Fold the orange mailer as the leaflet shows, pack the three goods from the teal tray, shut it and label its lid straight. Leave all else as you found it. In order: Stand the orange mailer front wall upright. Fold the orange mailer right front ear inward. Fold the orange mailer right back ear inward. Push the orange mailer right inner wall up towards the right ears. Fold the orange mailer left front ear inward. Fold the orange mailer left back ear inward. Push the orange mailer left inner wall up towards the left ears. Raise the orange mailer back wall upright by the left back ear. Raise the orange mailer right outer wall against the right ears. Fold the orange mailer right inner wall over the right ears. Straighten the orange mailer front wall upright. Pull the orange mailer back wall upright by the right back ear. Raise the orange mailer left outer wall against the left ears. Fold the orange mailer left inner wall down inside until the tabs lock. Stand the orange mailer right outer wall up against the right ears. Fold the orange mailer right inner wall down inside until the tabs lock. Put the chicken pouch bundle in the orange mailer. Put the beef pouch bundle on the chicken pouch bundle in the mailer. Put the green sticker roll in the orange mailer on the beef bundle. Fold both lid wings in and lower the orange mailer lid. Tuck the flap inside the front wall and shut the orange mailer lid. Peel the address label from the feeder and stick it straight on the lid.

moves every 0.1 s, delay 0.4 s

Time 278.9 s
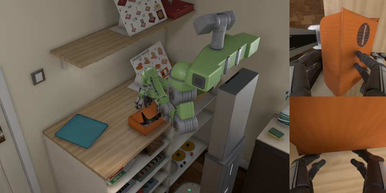C536 R494832674491599490432486428070t519457647i518543646m482543646r482458646e567778643 L511805636506600494428509568090t518553647i518447646m482446646r482553646e535760568

L495509505503500503500i500501501m500501501
L495508505502500502500
L495507504502500502500m500502501r500499500
L496506503502500502500m500503500
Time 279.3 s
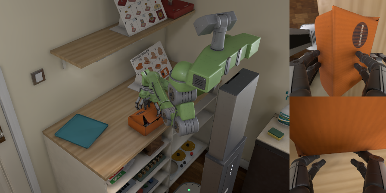C536 R494832673491599490432486428070t519457647i518543646m482543646r482458646e567778643 L510811637499600501427499569091t518553647i518446646m482446646r482554647e536765565

L498507502503500503500i500503500
L499507501503500503500m500503500
L500508499503500503500t500501500i500503500m500503500
L501508499503500503500
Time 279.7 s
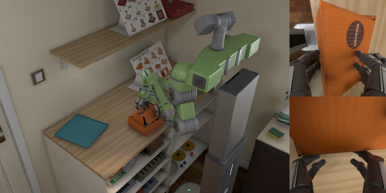C536 R494832674491599490432486428070t519457647i518543646m482543646r482458646e567778643 L508814639496600504427494568091t518553646i518445647m482445647r482553647e536768566

L501507499m500503500
L500506499500500500500
L501506499498500498500m500503501
L501505499497500497500i500503501
